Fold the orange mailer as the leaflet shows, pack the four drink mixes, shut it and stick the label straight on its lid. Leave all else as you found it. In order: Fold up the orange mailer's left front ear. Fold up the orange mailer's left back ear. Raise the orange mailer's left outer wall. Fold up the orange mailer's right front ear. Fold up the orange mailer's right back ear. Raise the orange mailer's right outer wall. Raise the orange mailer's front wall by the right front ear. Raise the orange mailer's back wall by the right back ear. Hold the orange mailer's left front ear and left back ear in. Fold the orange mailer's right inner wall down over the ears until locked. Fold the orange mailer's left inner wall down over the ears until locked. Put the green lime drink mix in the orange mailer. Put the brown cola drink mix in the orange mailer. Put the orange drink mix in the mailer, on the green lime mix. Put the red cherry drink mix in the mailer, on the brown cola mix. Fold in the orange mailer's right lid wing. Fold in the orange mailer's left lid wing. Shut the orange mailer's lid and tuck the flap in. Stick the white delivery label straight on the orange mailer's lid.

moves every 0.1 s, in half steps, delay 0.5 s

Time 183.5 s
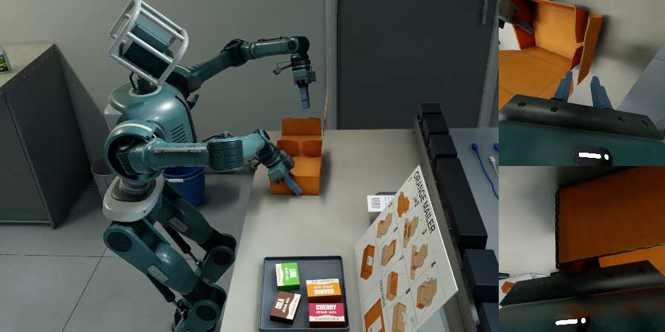C532 R523748602554584492515499599013e476671540 L537713679506589454520544588035e477682745

R509530492 L500578470
R509526494 L498544456e513508489
R509522494 L495508446e517496487
R509520494 L493472448
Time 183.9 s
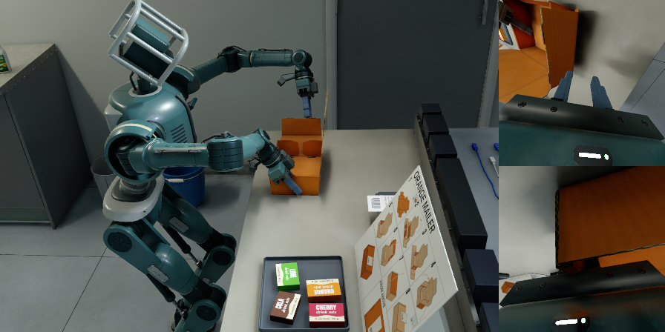C532 R523747602554584492515499599013e476671539 L539730686502579439521560577035e471690750

R509518494 L494456454
L494452451
L492462447
L490482443503500500500
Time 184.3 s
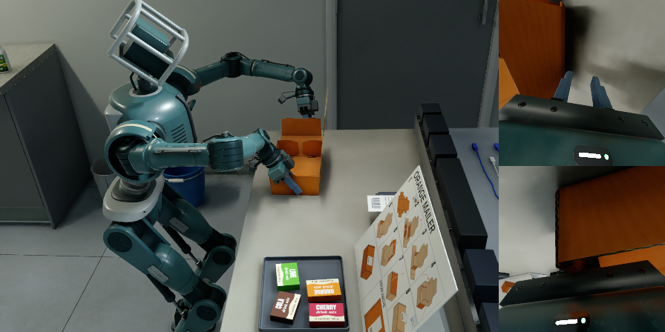C532 R523747602554584492515500599013e476671540 L538742678502578438521561577035e472695749

L489502445508498496500
L489514457517496490500
L493520475523494485500
L497524483525494479500e512478491
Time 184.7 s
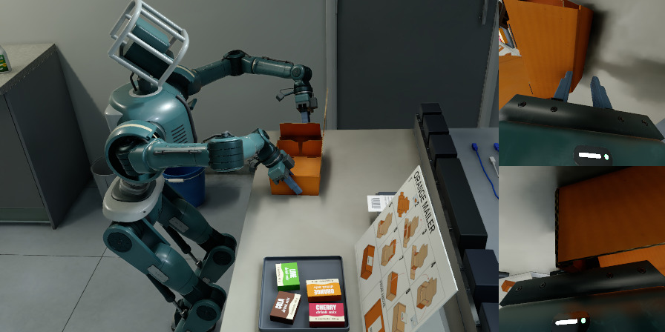C532 R523747602555583492515500599013e476671540 L536733668502579438521560577035e475692747

L500528490528492476500
L502530497528492476500
L503532500528490476500
L503532502526490475500
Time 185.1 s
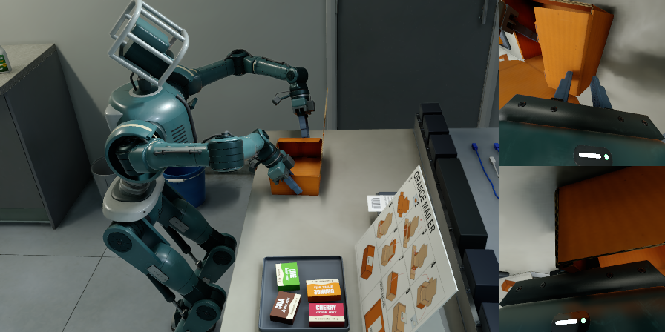C532 R523747602555583492515500599013e476671540 L534732658508583445522552583035e479690743

L503530502527488473500
L505528504525486473500
L505524506523486472500
L506522512518488476500
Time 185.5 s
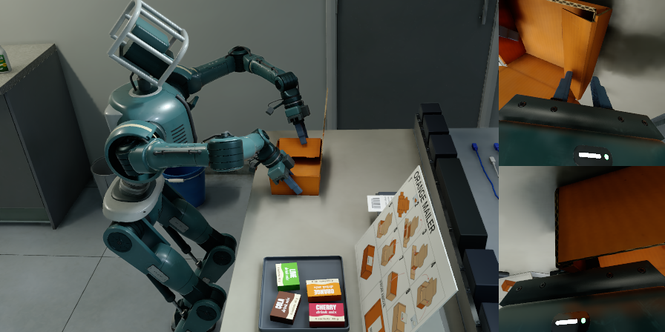C532 R523747602555583492515500599013e476671540 L533736656526589462524532592035e481686741

L508518513514490481500
L508516513
L508516513506496499500
hold
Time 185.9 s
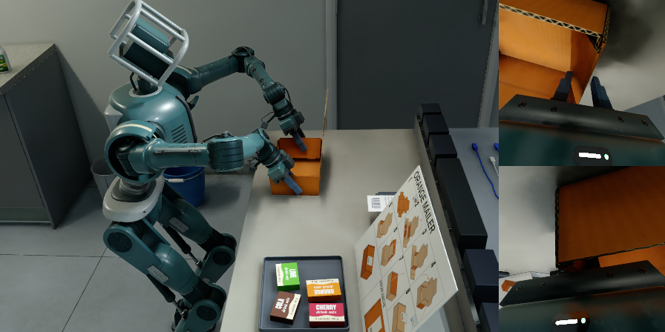C532 R523747602555583492515500599013e476671540 L534741656546587481520510597035e484686738

hold
hold
hold
hold
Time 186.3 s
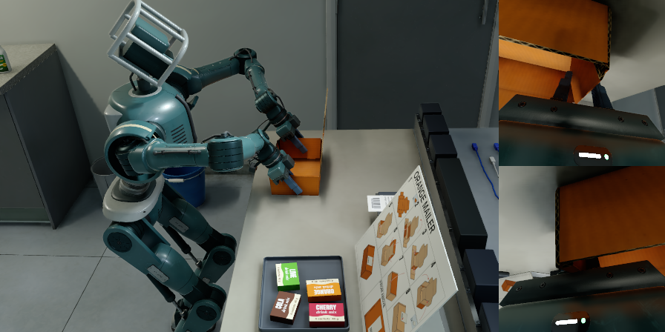C532 R523747602555583492515500599013e476671540 L534742657557581489516502599036e486687735

hold
hold
hold
hold
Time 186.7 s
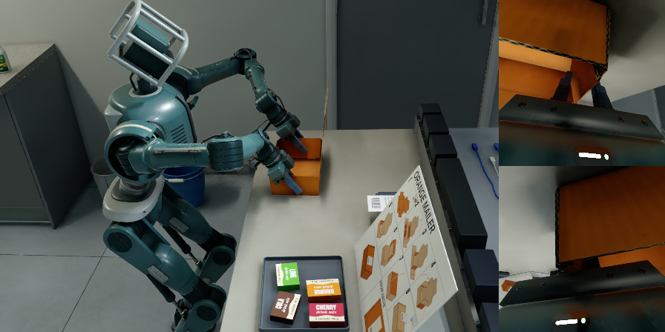C532 R523747602555583492515500599013e476671540 L534742657557581489516502599036e486687735

hold
hold
hold
hold
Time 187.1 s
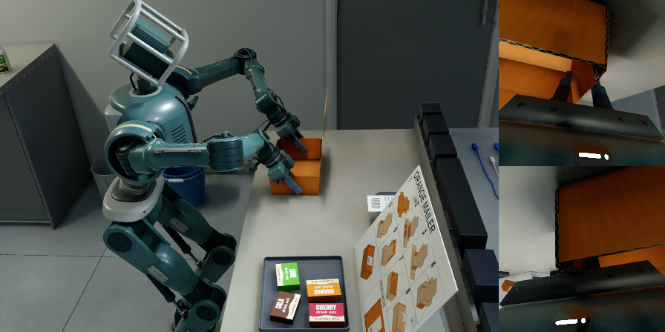C532 R523747602555583492515500599013e476671540 L534742658557581490516501599036e486687735

hold
hold
hold
L505510506
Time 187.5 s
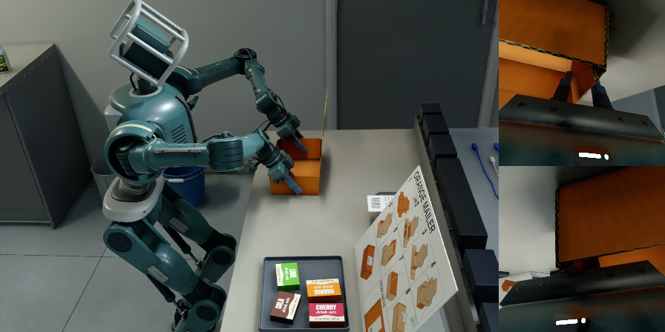C532 R523747602555583492515500599013e476671540 L534742658557581490516501599036e486687735

hold
L505510506502500501473
hold
hold
